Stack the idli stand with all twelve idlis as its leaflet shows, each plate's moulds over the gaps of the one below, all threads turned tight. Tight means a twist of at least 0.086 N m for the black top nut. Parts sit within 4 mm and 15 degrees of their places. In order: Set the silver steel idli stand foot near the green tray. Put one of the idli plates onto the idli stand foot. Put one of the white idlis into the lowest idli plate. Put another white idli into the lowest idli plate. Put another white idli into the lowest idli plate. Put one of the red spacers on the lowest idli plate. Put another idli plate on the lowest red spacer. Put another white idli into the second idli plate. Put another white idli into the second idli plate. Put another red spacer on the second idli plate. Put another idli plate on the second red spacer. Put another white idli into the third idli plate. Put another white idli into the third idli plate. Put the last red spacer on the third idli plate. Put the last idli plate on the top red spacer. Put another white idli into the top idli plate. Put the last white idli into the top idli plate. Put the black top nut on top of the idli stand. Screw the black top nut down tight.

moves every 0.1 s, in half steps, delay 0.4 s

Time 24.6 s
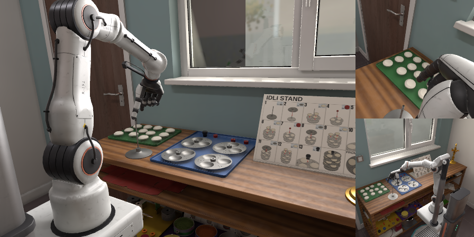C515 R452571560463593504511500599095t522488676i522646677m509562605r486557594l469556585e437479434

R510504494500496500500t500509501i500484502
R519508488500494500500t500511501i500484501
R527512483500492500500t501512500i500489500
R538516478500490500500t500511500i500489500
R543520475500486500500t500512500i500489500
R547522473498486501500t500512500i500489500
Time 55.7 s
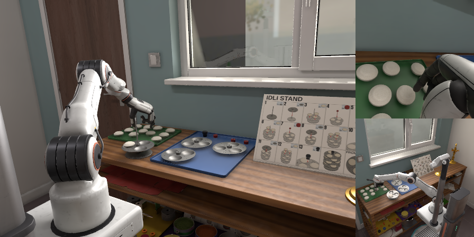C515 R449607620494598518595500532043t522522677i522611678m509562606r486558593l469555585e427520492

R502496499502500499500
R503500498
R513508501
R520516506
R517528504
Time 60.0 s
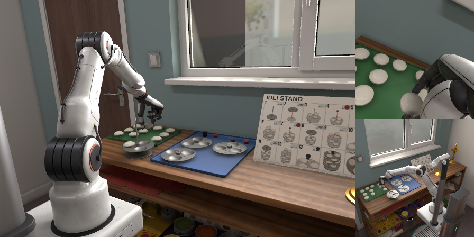C515 R455599604484598512561500579029t521532676i522602678m509562594r486559584l469557577e437497471

R499496449499466503500
R499498449499466503500
R498502447499466503500
R500502448499466503500
R499504449499464503500
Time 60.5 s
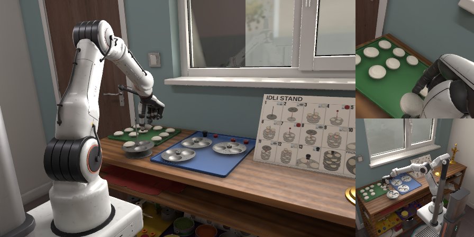C515 R455597590481598507533500594028t521533676i522602677m509562594r486559584l469557576e440490461

R498502452499466503500
R498502459499472503500
R499500472499482503500
R499500484499490503500
hold
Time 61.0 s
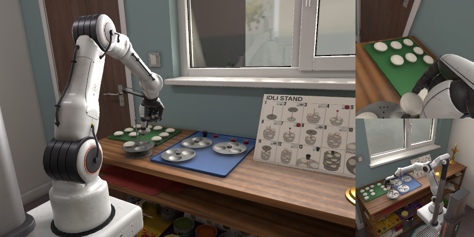C515 R455598576480598501502500600028t522533677i522602677m509562594r486559584l470557576e443487455

hold
R502498499498500501500
hold
hold
R500508496
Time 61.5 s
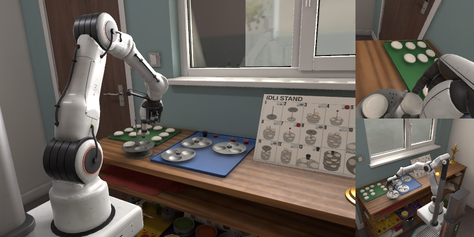C515 R454599570480598498487499599028t522533677i522602677m509562594r486559584l470557576e444487454

R499516494
R500528496
R501532497
R500528496
R500518496
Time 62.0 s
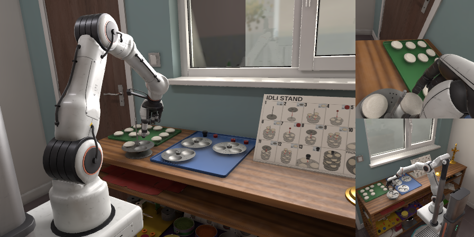C515 R455600570479598497487500599028t522533677i522602677m509562594r486559584l470557576e444487455

R501506497
hold
R501498497
hold
Ri500497500
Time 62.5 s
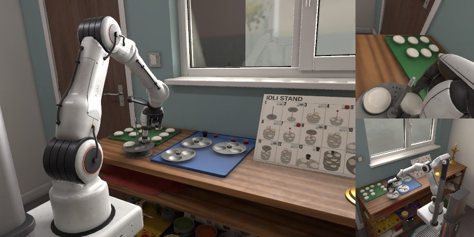C515 R454607569479598497487500599028t522533677i522602677m509562594r486559584l470557576e445489457

Rt500501500i500499500
Rt500499500i500501500l500500501
Rt500498500i500501500l500500501
Rt500498500i500502500l501500500
Rt500497500i500503500l501500499
Rt500491500i500508500m500500504r500500503l500500502
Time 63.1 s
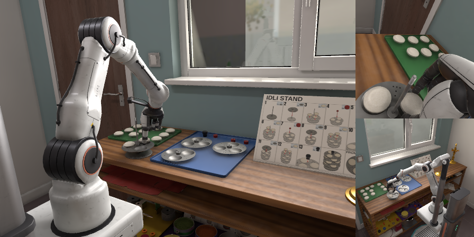C515 R455608569479598497487500599028t522533677i522602678m509562594r486559584l470557576e446489458

Rt500491500m500499507r500498506l500500504
Ri500503500m500500508r500498506l500500504
Ri500501500m500500506r500498505
R501494497r500500503l500500502
R501482497m500500502r500500503l501500502
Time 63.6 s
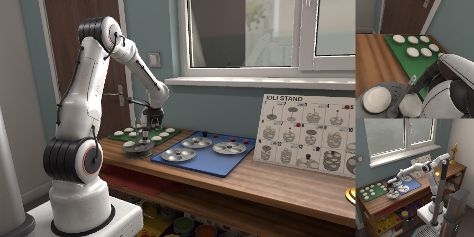C515 R455608569479598497487500599038t521526677i522609678m509562597r486559586l469557577e446489458

R502468503
R514464534500504500500l501499502
R520472565500508500500
R498488584500508500500
R467502587500510500500l501499501
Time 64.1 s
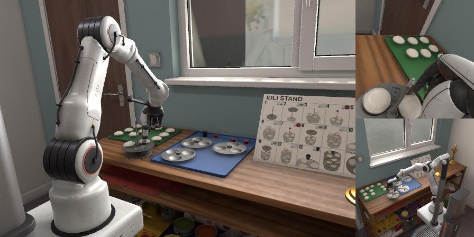C515 R455605569479598497487500599043t522522677i522611678m509562605r486557593l469557582e445489457

R444506584502512499500
R431506578503512498500
R425506573503512498500
R423508569503512498500
R422508568504512500500
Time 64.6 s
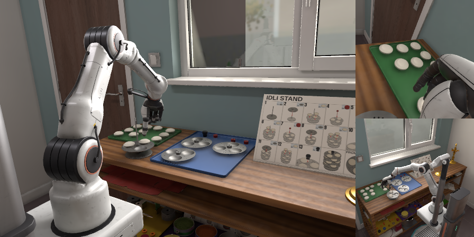C515 R452602589478598497494501600043t522522677i522611678m509562605r486557594l470556584e446494466

R419506567503512501500
R419506567503512501500
R418506565503512498500
R419508563503510498500
R422506560504510500500
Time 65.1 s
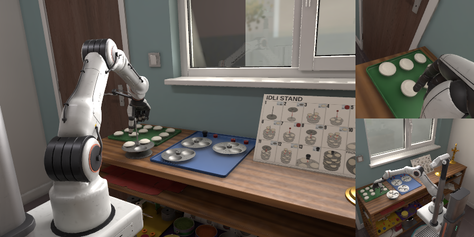C515 R435604607479598500504501600043t522522677i522611678m509562605r486557594l470555584e438503478

R442506546504508500500
R461502529504506500500
R481498512503504501500
R492496503
hold
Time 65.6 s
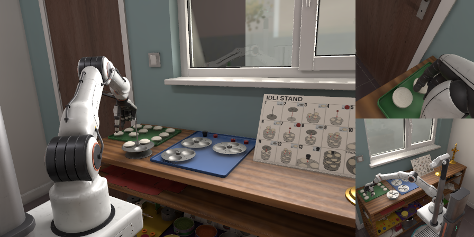C515 R413607625479598501514501599043t522522677i522611678m509562605r486557594l470555584e428516490

hold
R503506508503494501500
R506516517501490502500
R507530515500494500500
R503536505
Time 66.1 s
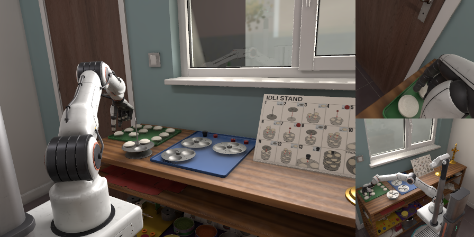C515 R408607629480598503517500599043t522522677i522611678m509562605r486557594l470555584e426521493

R500532500
R501526497
R501514497
hold
hold
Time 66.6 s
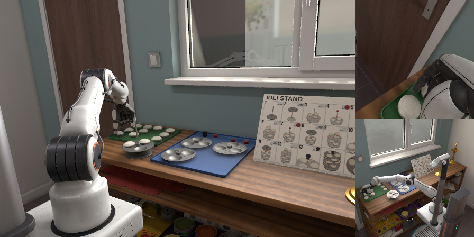C515 R409615633480598502512500599043t522522677i522611678m509562605r486557594l470555584e427527496

hold
hold
hold
R501496497
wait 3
Rt500506500i500496501
hold
Rt500506500i500495500
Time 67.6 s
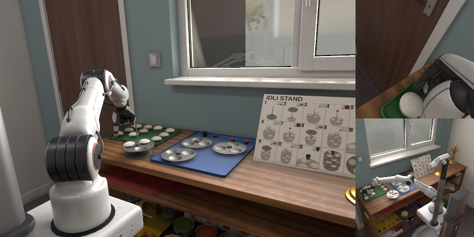C515 R409617633480598503512500599043t522522677i522611678m509562605r486557594l470555584e427528497

Rt500505500i500493500
Rt500505500
Rt500505500i500494500
Rt500503499i500496499r500500499
Rt500505499i500495499m500500496r500500496l500501497
Rl501500496
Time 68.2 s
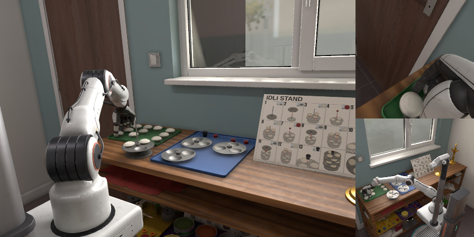C515 R409617633480598503512500599034t522529677i522605678m509562605r486557594l470555584e427528497

Rt500507499i500493499m500500495r500500496l501501496
Rm500500495r500500496l501501497
Rt501506499r500501496l500501497
Rm500500496r500501497l500501497
R501486497
R501470497m500501498r500502498
